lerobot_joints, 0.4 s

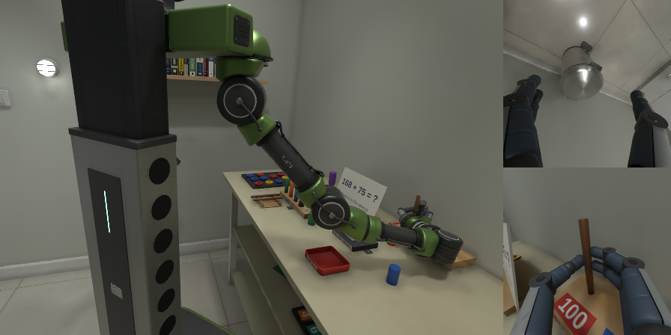R joints 66 37 44 88 -105 -10, 540 -690 880, 100 -1 1, -1 -100 1, 5, tips 0 -11 144, 12 11 146, -12 11 146. L joints 32 29 51 -46 -109 -46, 442 584 643, -15 25 -96, -95 23 21, 126, tips 0 75 145, 12 -74 147, -12 -74 147. Torso joints 506. Base. Camera -537 -591 1292, 84 46 -30, 49 -87 5
{"right_j1.pos": 66.4, "right_j2.pos": 36.6, "right_j3.pos": 44.3, "right_j4.pos": 87.7, "right_j5.pos": -105.3, "right_j6.pos": -10.1, "right_grip.pos": 4, "right_thumb_x.pos": 0.0, "right_thumb_y.pos": -10.6, "right_thumb_z.pos": 144.2, "right_index_x.pos": 11.5, "right_index_y.pos": 11.4, "right_index_z.pos": 145.9, "right_middle_x.pos": -11.5, "right_middle_y.pos": 11.5, "right_middle_z.pos": 145.9, "left_j1.pos": 32.2, "left_j2.pos": 28.9, "left_j3.pos": 51.3, "left_j4.pos": -45.7, "left_j5.pos": -108.8, "left_j6.pos": -46.4, "left_grip.pos": 100, "left_thumb_x.pos": 0.0, "left_thumb_y.pos": 75.2, "left_thumb_z.pos": 145.4, "left_index_x.pos": 11.5, "left_index_y.pos": -74.1, "left_index_z.pos": 146.5, "left_middle_x.pos": -11.5, "left_middle_y.pos": -74.1, "left_middle_z.pos": 146.5, "t1.pos": 506.1, "forward.pos": 0.0, "left.pos": 0.0, "turn_left.pos": 0.0}

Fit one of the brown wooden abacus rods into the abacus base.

{"right_j1.pos": 66.4, "right_j2.pos": 37.7, "right_j3.pos": 40.1, "right_j4.pos": 86.6, "right_j5.pos": -105.2, "right_j6.pos": -12.8, "right_grip.pos": 0, "right_thumb_x.pos": 0.0, "right_thumb_y.pos": 15.7, "right_thumb_z.pos": 130.0, "right_index_x.pos": 11.5, "right_index_y.pos": -15.2, "right_index_z.pos": 130.9, "right_middle_x.pos": -11.5, "right_middle_y.pos": -15.3, "right_middle_z.pos": 130.9, "left_j1.pos": 32.1, "left_j2.pos": 28.9, "left_j3.pos": 51.4, "left_j4.pos": -45.7, "left_j5.pos": -108.9, "left_j6.pos": -46.4, "left_grip.pos": 100, "left_thumb_x.pos": 0.0, "left_thumb_y.pos": 75.2, "left_thumb_z.pos": 145.4, "left_index_x.pos": 11.5, "left_index_y.pos": -74.1, "left_index_z.pos": 146.5, "left_middle_x.pos": -11.5, "left_middle_y.pos": -74.1, "left_middle_z.pos": 146.5, "t1.pos": 505.8, "forward.pos": 0.0, "left.pos": 0.0, "turn_left.pos": 0.0}
